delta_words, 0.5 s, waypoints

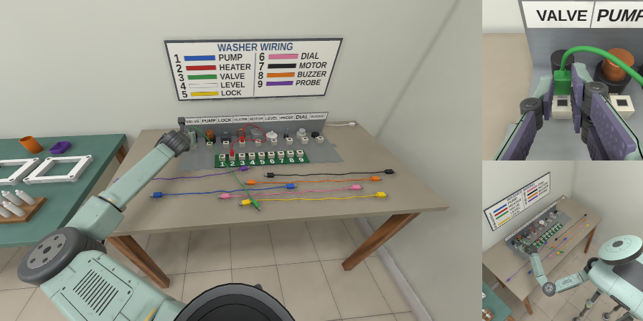R -232 467 687, -7 48 88, 100 0 8, 17. Base. Head -5 42. Camera 553, 0 67 74, 100 0 0

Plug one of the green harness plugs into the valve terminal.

R right 1 down 16 near 2 ccw 1 tipright 1 close 17 B500500500 E499500
